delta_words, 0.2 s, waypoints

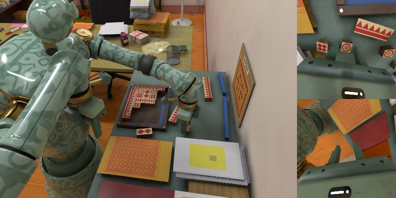R -189 470 393, 0 100 -1, 87 0 -49, 39. L 110 680 569, 1 100 -1, 42 0 91, 47. Base. Camera 1511, -4 68 74, 100 6 0

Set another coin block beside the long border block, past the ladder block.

R down 1 away 1 tipaway 1 L right 0 tipaway 0 close 47 B500500500
